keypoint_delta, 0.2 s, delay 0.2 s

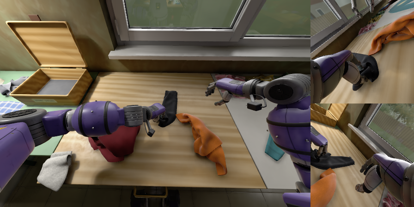R 263 362 306, -8 98 16, -46 -18 87, 40, tips 15 19 124, 21 74 126, 4 74 125, -12 75 122. L 25 494 275, 11 99 11, -68 16 -72, 6, tips 16 -32 125, 21 -53 126, 4 -53 126, -13 -48 122. Base. Head 0 53. Camera 1294, 0 79 61, 100 0 0

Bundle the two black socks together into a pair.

R500500500503501497498500505t500500500m500500500r500500499 L487493492499499500490501493t501481494i499511496m500505497r500502499 B500500500
